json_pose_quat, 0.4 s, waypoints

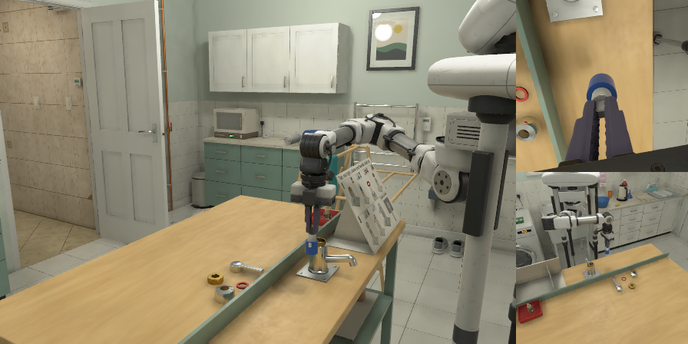R 500 257 1019, 0 1 -100, -87 -49 0, 8. Base. Camera -261 1020 1407, 78 -59 -21, -61 -80 0
{"arm": {"position": [0.500, 0.257, 1.019], "rotation": [0.001, -0.862, 0.506, 0.004], "gripper": 0.008}, "base": [0.000, 0.000, 0.000]}

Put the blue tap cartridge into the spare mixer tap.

{"arm": {"position": [0.543, 0.199, 1.024], "rotation": [0.001, -0.983, 0.182, 0.005], "gripper": 0.000}}
